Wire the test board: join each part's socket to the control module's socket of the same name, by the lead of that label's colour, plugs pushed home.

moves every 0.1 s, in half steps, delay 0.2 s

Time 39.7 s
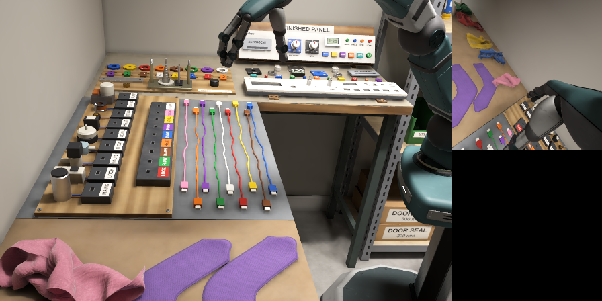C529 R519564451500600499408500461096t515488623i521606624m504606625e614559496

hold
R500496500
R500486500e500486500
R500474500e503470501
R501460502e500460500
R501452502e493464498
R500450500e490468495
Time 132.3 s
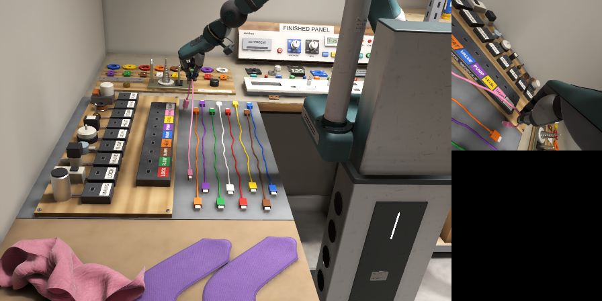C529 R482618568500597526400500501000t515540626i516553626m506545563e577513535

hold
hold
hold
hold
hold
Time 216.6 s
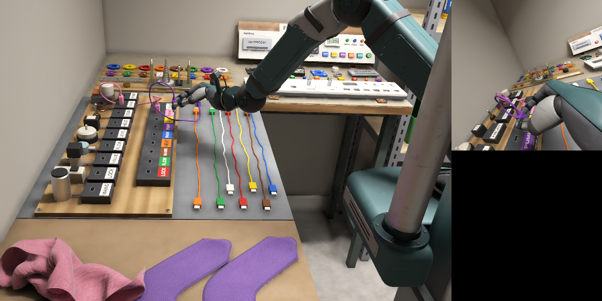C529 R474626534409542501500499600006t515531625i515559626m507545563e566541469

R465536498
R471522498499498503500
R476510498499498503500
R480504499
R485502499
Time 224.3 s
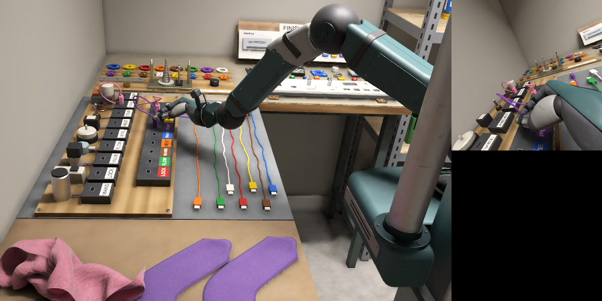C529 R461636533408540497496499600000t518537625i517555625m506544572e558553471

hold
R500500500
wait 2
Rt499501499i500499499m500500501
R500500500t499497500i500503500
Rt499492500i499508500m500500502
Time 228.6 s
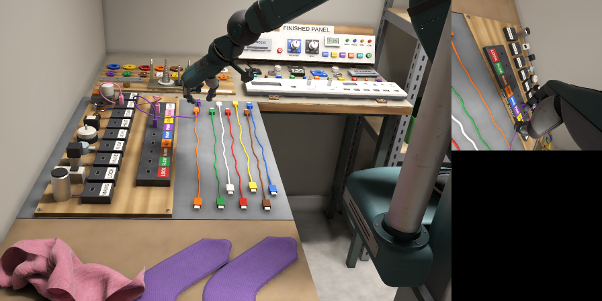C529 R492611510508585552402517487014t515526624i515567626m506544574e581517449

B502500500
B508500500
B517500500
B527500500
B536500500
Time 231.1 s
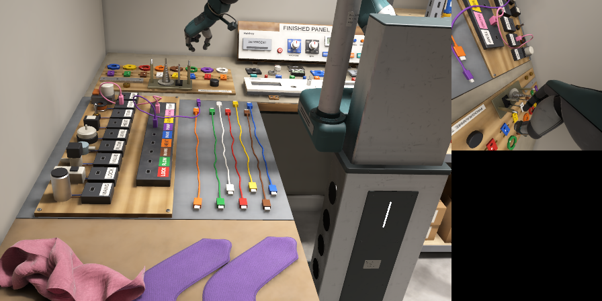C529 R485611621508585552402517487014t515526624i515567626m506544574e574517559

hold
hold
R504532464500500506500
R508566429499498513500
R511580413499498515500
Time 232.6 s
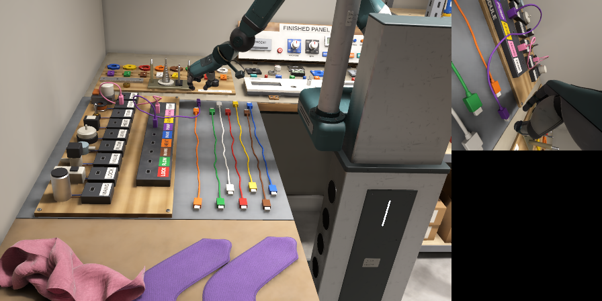C529 R487637594492587549401500483014t515526624i515567626m506544574e568519555

R468524488487506500500t500506499i500494499m500500499
R470524488489506500500t500500501i499500500m500500501
R482526492494504500500i500501500
R495528498497502499500t500498500
R506516500498500494500i500501500
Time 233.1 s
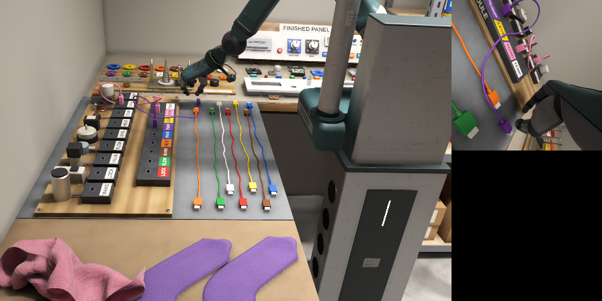C529 R481641592494590543401499488006t515531624i515562625m506543574e562523556

R515504501498498488500
R520498503496498484500
R520498503496498484500
R518502504496498484500
R518506504496498484500
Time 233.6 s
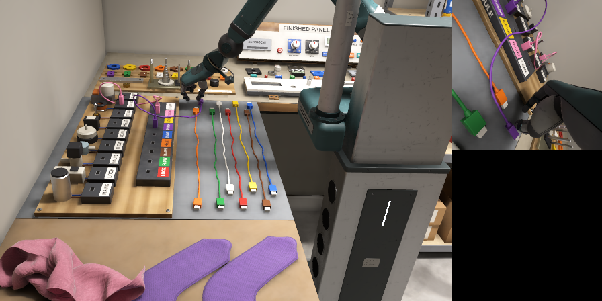C529 R483645592501592540401506488009t515529624i515564625m506544575e561524557

R518510504498498488500
R518512502498500494500
R518510502
R513506501500500500500
R509506501
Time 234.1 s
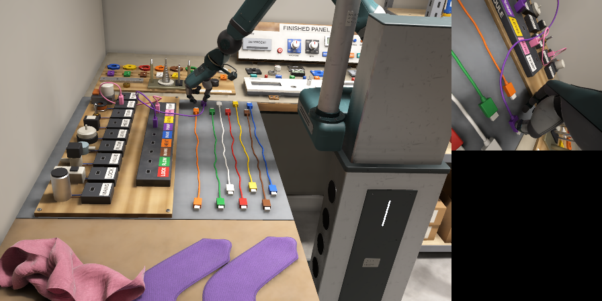C529 R489647592511592538402517487009t515529624i515564625m506544575e562524558

R505508502501500502500
R503508501
hold
Rt501500501
hold
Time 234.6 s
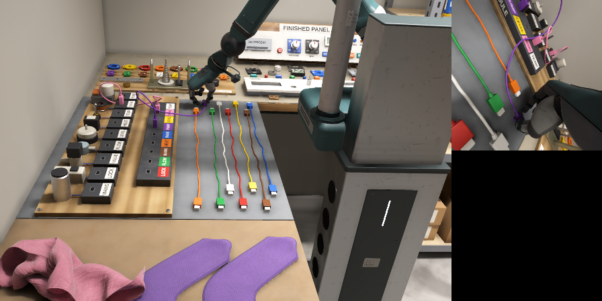C529 R491648593510592539402516487009t515530624i515564625m506544575e562524558

hold
R500506500
Rt501505500i500496500
hold
Rt501500500i500495500
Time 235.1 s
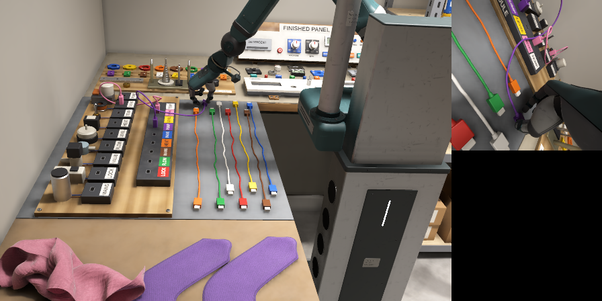C529 R491648593510592539402516487009t515530624i515564625m506544575e562524558

Rt501498500i501495500
Ri501495500
Ri501495500
Rt501500500i500499499
Rt502505499i501494498m500500498
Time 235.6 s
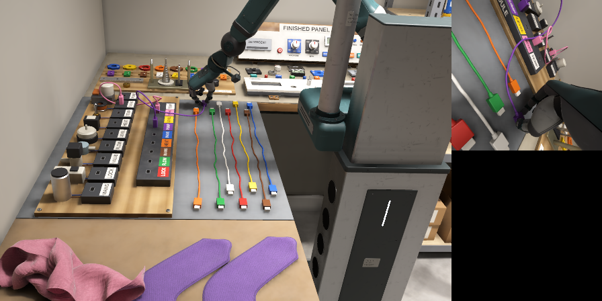C529 R491648593510592539402516487003t514532624i516557626m506544575e562524558

Rt502511497i502489495m500500497
Rt502513497i502486495m500500497
Ri502487495m500500497
Rt502513496m500500497
Rm500500497
Rm500500497
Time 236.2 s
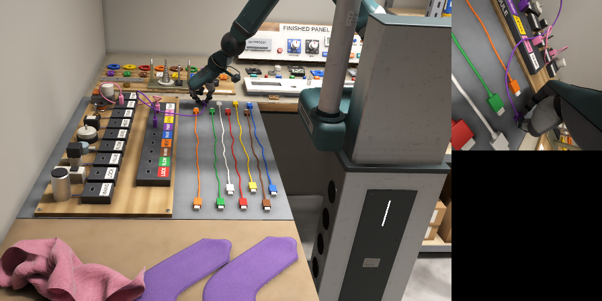C529 R491648593510592539402516487001t514533624i516555625m506544571e562524558

hold
R500506500t501509498i501491497
R499502498t500503499i500497499m500500501
R499498498t500499500i500501500
R497498499t500496500i500503500
Rt500494500i499507500m500500501
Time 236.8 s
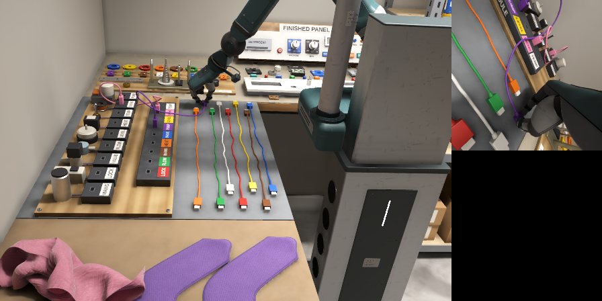C529 R491648593510592539402516487001t514533624i516555625m506544568e562524558

R499500498t501491500i499511500m500500502
R500498500t501494500m500499503
R500486500t501499500m500499503
R500470500m500500502
R502456499t500502501m500500502
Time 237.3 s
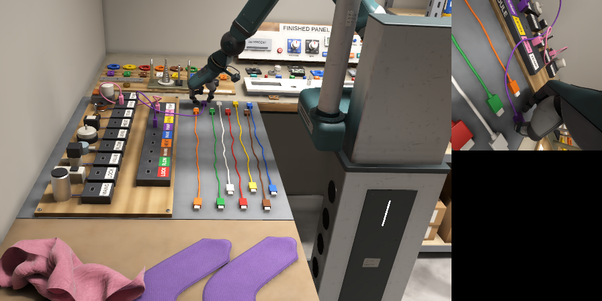C529 R490648593510592539402516487015t515525624i515565625m507544571e562524558

R502452499
R500468500m500500502
hold
hold
hold
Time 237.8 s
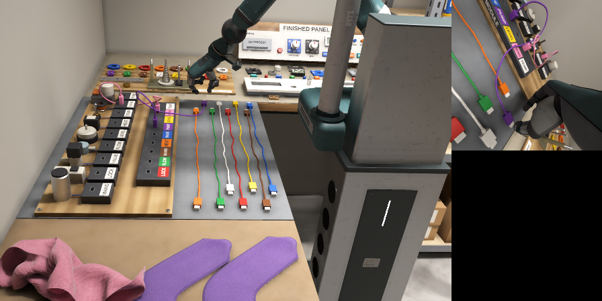C529 R491638592510592539402516487014t515526625i515567625m507543574e568519555

R503508501500506506500
R505518502499512513500
R508528504496518518500
R510534505495520521500
R508530504497514516500
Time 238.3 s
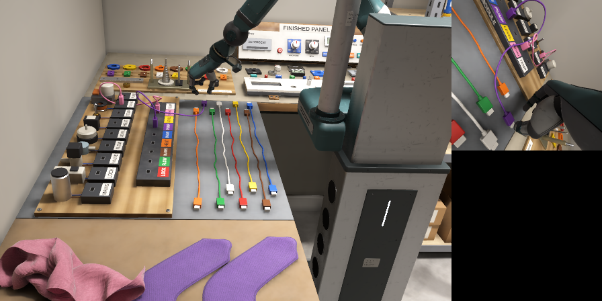C529 R491641593506593537401510492014t515526625i515567625m507543574e567520556

R504524500
R502520499501502502500
R500516500
R500512500500500500500
R500510500
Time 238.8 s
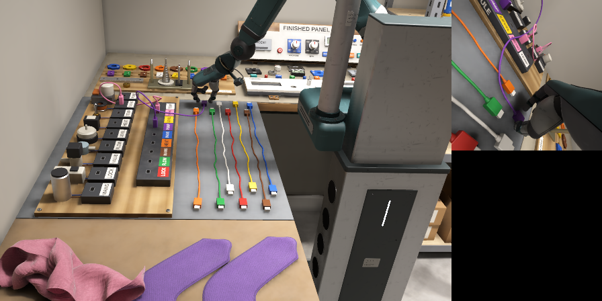C529 R492648593500594535400500501014t515526625i515567625m507543574e563523558

hold
hold
hold
Rt500505500i500496500
hold
Rt500506500i500496500
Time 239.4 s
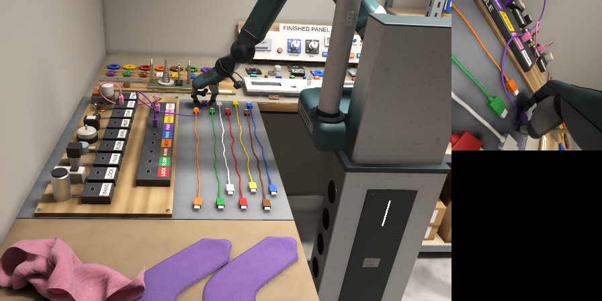C529 R492649593501594535400500501013t515527625i515567625m507543574e563524559

Rt500506499i500496500
Rt500506499i500496500
Rt501506500i501495500
Rt501503499i501497499m500500499
Rt501509497i501492497m500500497
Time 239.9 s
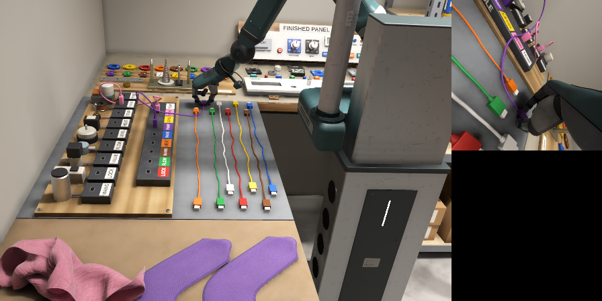C529 R492649593500594535400500501005t514532625i515562626m507543574e563524559

Rt502514495i502486495
Rm500500497
Ri502486495m500500497
Rm500500497
Rm500500497
Rm500500497
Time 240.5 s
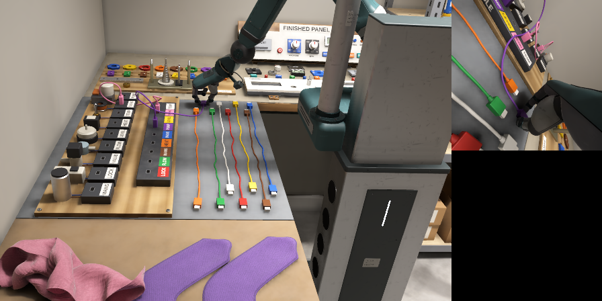C529 R492649593500594535400500501004t515534624i515562625m507543570e563524559

hold
R500498500i502486496m500500497
R500492500
R500482500t501511497i502488497m500500497
R500468500t500507498i501492498m500501498
R494450502t500505499i501494498
R486430507
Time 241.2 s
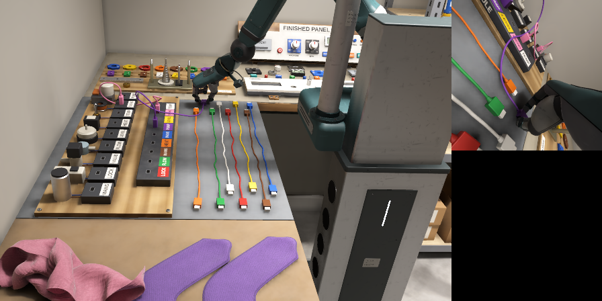C529 R492647593500594535400500501004t515534624i515562625m507544565e564523558

R474418512m500500501
R465412515t501507498
R461416516
R467430514
R476452511
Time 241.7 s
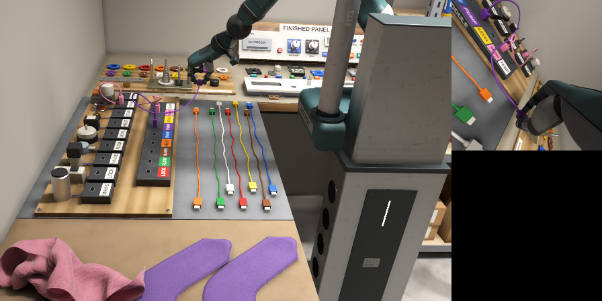C529 R486627596500594535400500501005t514533624i515562625m507544564e573515553

hold
R498496501
hold
hold
B496500500
